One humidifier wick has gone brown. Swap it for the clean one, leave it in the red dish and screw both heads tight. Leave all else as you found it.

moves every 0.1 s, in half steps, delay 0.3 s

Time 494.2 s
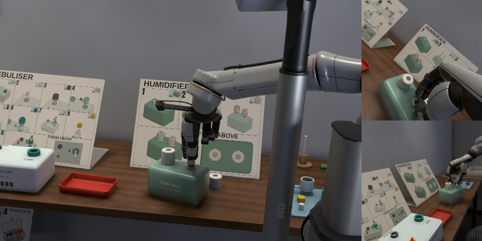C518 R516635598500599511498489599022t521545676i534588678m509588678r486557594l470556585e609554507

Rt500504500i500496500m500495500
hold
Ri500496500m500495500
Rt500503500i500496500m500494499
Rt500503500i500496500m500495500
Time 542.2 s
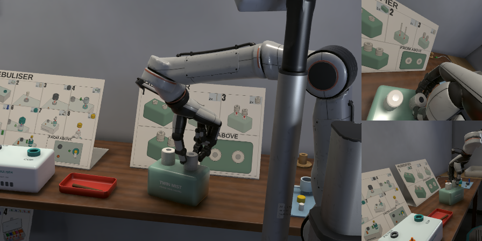C518 R516634599499600501584500554030t521539676i534590677m509590677r486558582l469558575e583554522

R504500499499566498500t503528491i498487496m499488495r500501499
R503498500497540500500t501510498i499496499m500496499r500499501l500499501
R504498499498518501500t500499500i500501500m500501500
R504500499498506501500t501499500i500501500
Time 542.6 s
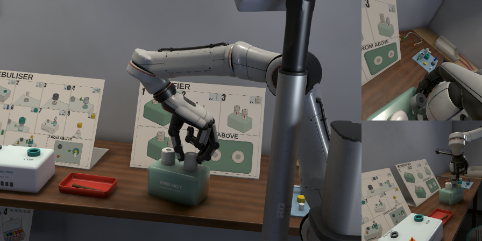C518 R516635599500600501600500493029t520539676i533589677m509590677r486560580l469560572e567559534

R503500500498504501500t501499500i500502500m500502500
Rt501499500i500503500m500503500
R503498500500496500500t501496500i500506500m500506500r500499502l501500502
R502488499500488500500t501496500i500506500m500506500r500500505l501498505
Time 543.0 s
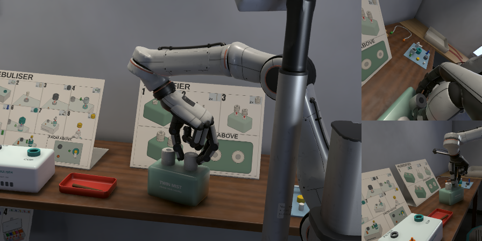C518 R516634599500600500598500479034t520536676i534591678m509591677r486559581l468559573e565561538

R502480499500480500500t501498500i500505500r500499505l501499505
R502484499500462500500l500500505
R502494499499444498500t500501500r500500503l500500504
R500496497500428500500r500500503
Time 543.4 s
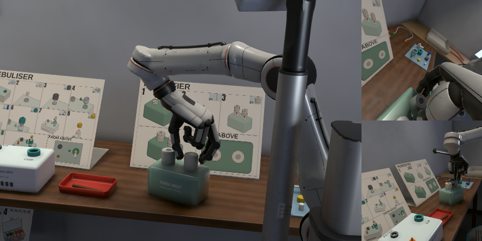C518 R516633599500600500599500484044t521532676i534597678m509598677r486558585l469557577e565560538

R500496497500416500500r500500503l500500502
R500494497501410502500r500500503l501500502
R500494500501408502500r500500503
R502496499503410500500r500500503l501499501
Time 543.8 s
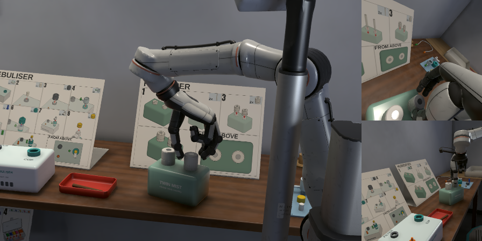C518 R516632599500600499595500530045t521533676i534599678m509599677r486558589l469557582e571557531

R500498497503410500500l500499501
R500500497501410502500r500499502l500499501
R502502499500412503500
R503502498501416504500
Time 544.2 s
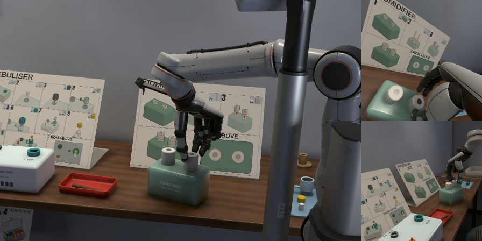C518 R516632599501600499553500585045t521533676i534599678m509599677r486558593l470557584e588553519

R503500498502424503500t500502500i500499500m500498500
R503500498502440503500t500505500i500497500m500496500
R502502499501456504500
R503506500501472504500t500504500i500497500m500496500
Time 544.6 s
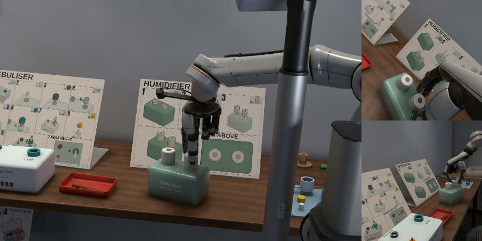C518 R516633599502600499490501600045t521533676i534599678m509599677r486557594l469556584e605554508

R503508500502484503500t500504500i500497500m500496500
R503506500t500499500i500497500
R501502502500498503500i500497500m500501500
Ri500497500
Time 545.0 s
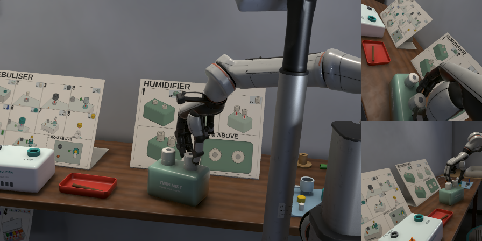C518 R516634599501600500460500592036t521538677i534595678m509594677r486557594l469556584e609555502

Ri500497500
R502498499500504500500t500501500i500501500
R502498499500518500500t501512498i499496499m500495499r500501498l501500498
R502500499500534500500t502520495i499492498m500491497r500500496l501501496
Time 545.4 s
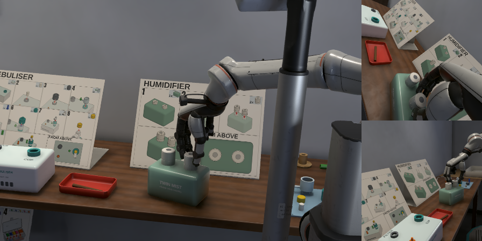C518 R516634599500600500458500591036t521536677i534592678m509594677r486557594l469556584e610555501

R503500500500552500500t502519495i499491498r500500496
R501498502500566500500t503523493i498489496m499490496r500500496l501501496
R501498502502580499500t503527492i498487496m499488496r500500496l501501497
R502498503500592497500t503530490i497485495m499487495r499500496l500501497
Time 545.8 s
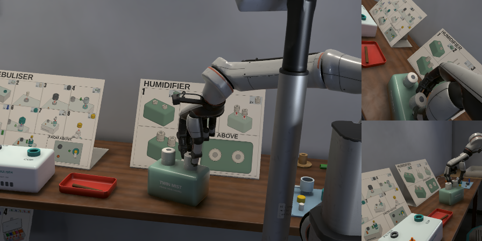C518 R516635598499600500476500597031t521540676i534592678m509592677r486557591l470557582e609555503

R502498503499596498500t503534488i497483495m500486494r499501496l500500497
R502498503499598498500t504536487i497482494m500486494r500501496l500501497
R504498502499596498500r500501496l500501497
R504498502498596497500r500501496l500501497
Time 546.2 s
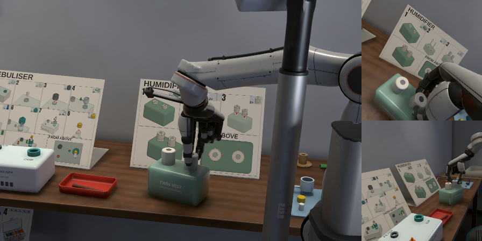C518 R516635598499600500538500592030t522540676i534591677m508591677r486557586l470558577e600553513

R504498502498598497500
R504498502499594498500t504536487r499502498l500501498
R504500502497586500500
R504500499497572500500t503529491i498486496m500488496
